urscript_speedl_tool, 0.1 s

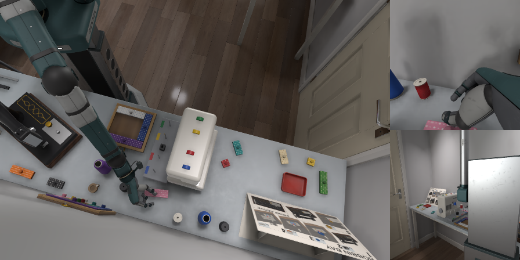R -130 1085 65, 73 66 -16, -21 0 -98, 14, tips 15 27 124, 15 67 126, 6 44 74. Base. Camera 1141, 5 94 33, 100 -5 0

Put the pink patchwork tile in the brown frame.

speedl(in_tool([-0.025, -0.079, 0.024, 0.06, 0.00, -0.06]), a=5)
rq_move(219)
set_thumb([0.000, 0.000, 0.000])
set_index([0.000, 0.000, 0.000])
set_middle([0.000, 0.000, 0.000])
set_base([0.000, 0.000, 0.00])
